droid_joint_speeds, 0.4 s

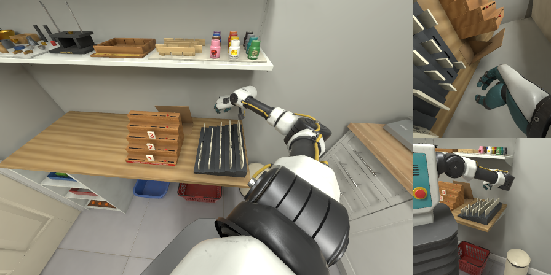R joints 3 73 84 81 -43 -61, 482 -628 190, 37 -44 -82, 77 64 0, 18, tips 14 31 124, 24 63 125, 6 63 126, -10 40 66, -21 39 59. Torso joints 441. Base. Head -45 46. Camera 48 -63 686, 49 -49 -72, -70 -71 0

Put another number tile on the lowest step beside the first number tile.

[0.09, -0.33, -0.18, -0.17, -0.01, -0.22, 0.82, 0.000, 0.000, 0.000, 0.000, 0.000, 0.000, 0.000, 0.000, 0.000, 0.000, 0.000, 0.000, 0.000, 0.000, 0.000, 0.000, 0.000, 0.000, 0.000, 0.00, 0.00]
